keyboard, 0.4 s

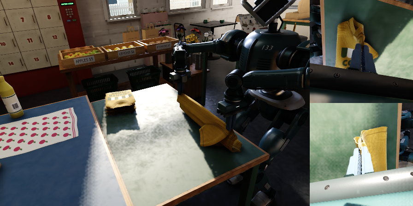R 111 496 1039, 0 100 -1, 90 0 43, 4. L 274 498 685, 0 100 -1, -91 -1 -43, 4. Base. Camera 618, -3 47 88, 100 7 0

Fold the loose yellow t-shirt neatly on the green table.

R> d25 r27 w12 z2 L> d24 r28 w12 x4
